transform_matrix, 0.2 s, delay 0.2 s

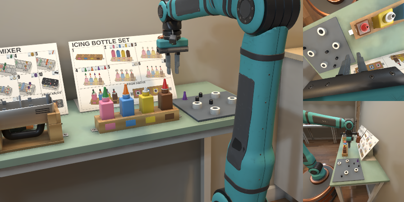R 496 -176 164, 0 0 -100, 51 86 0, 20. Camera -494 848 506, 70 -64 -31, -68 -73 -4
matrix: -0.859 0.512 -0.004 0.496 0.512 0.859 0.005 -0.176 0.006 0.002 -1.000 0.164; gripper: 0.020

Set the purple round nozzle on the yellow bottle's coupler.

matrix: -0.717 0.697 -0.005 0.541 0.697 0.717 0.003 -0.287 0.006 -0.002 -1.000 0.099; gripper: 0.023
